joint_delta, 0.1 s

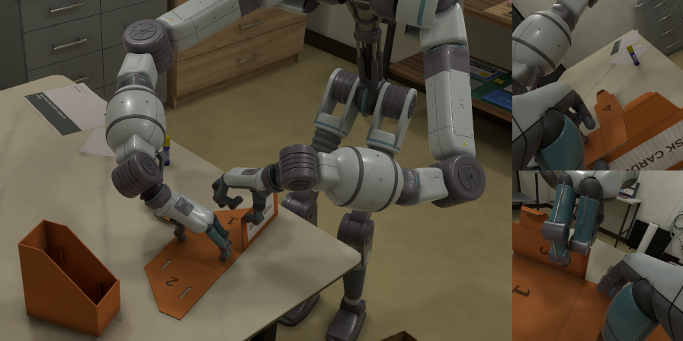R joints 95 29 -88 65 122 -70 -64, 738 -65 25, -31 4 -95, -4 100 5, 102, tips 22 -3 154, 30 119 155, 5 120 154. L joints 63 27 -41 98 80 -73 -46, 666 -22 90, 0 -20 -98, -2 98 -20, 34, tips 22 -21 139, 23 -97 141, 8 -55 93. Torso joints 452. Base. Camera 1993 700 1153, -76 -38 -53, -49 87 6

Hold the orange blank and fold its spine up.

R496492495486497498497506t496498500i500499500m496507500 L511490498502497496515499t501499501i500500500m500500500 B500500500
